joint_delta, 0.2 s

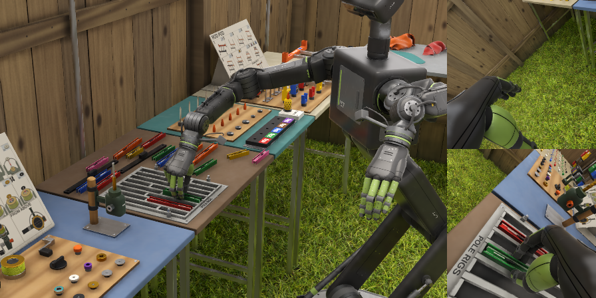R joints 72 27 -87 70 76 -43 -2, 607 -79 829, 3 -3 -100, 69 72 0, 15, tips 15 31 125, 24 61 126, 7 61 126, -10 43 56, -22 42 51. L joints 48 129 -51 127 81 -55 58, 291 529 1058, 0 0 -100, -76 -65 0, 96, tips 15 12 123, 21 -106 124, 4 -106 125, -13 -107 122, -28 -104 102. Torso joints 412. Base. Camera 1011 1728 1753, -26 -88 -39, -96 28 1

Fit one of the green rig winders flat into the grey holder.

R500500500501500499501505t500497500i500503500m500503500r500500500l501500500 B500500500
